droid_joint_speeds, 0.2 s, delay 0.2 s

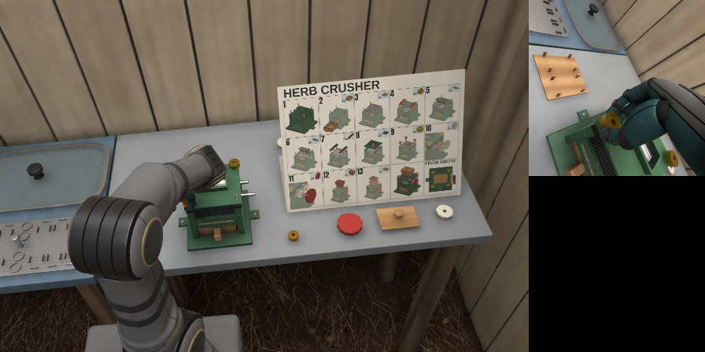R joints 23 -6 8 134 50 34 -83, 406 -5 140, -1 -1 -100, 86 51 -1, 16, tips 12 25 104, 19 54 105, 3 53 104. Torso joints 532. Base. Camera -266 -168 956, 66 0 -75, -6 -100 -5

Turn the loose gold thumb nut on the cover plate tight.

[1.88, -0.76, 2.24, -0.04, -0.88, 0.08, 2.80, 0.99, 0.000, 0.000, 0.000, 0.000, 0.000, 0.000, 0.000, 0.000, 0.000, 0.000, 0.000, 0.000, 0.00]
